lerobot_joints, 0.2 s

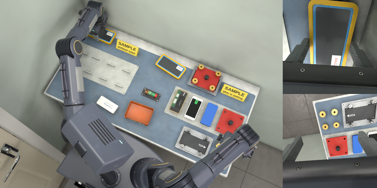R joints 50 -10 25 108 -15 72 -22, 301 -385 258, 0 0 -100, 0 100 0, 110. L joints 28 59 8 47 -27 68 -100, 600 461 24, 0 0 -100, 100 8 0, 79. Torso joints 498. Base. Camera -88 -221 1603, 29 19 -94, 50 -87 -2
{"right_j1.pos": 50.5, "right_j2.pos": -9.7, "right_j3.pos": 24.9, "right_j4.pos": 108.2, "right_j5.pos": -14.6, "right_j6.pos": 72.3, "right_j7.pos": -22.1, "right_grip.pos": 100, "left_j1.pos": 27.6, "left_j2.pos": 59.3, "left_j3.pos": 8.3, "left_j4.pos": 46.5, "left_j5.pos": -27.5, "left_j6.pos": 68.2, "left_j7.pos": -100.3, "left_grip.pos": 72, "t1.pos": 497.9, "forward.pos": 0.0, "left.pos": 0.0, "turn_left.pos": 0.0}

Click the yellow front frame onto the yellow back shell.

{"right_j1.pos": 50.5, "right_j2.pos": -9.7, "right_j3.pos": 24.9, "right_j4.pos": 108.3, "right_j5.pos": -14.6, "right_j6.pos": 72.3, "right_j7.pos": -22.1, "right_grip.pos": 100, "left_j1.pos": 27.6, "left_j2.pos": 59.3, "left_j3.pos": 8.3, "left_j4.pos": 47.0, "left_j5.pos": -27.5, "left_j6.pos": 67.6, "left_j7.pos": -100.2, "left_grip.pos": 71, "t1.pos": 498.0, "forward.pos": 0.0, "left.pos": 0.0, "turn_left.pos": 0.0}
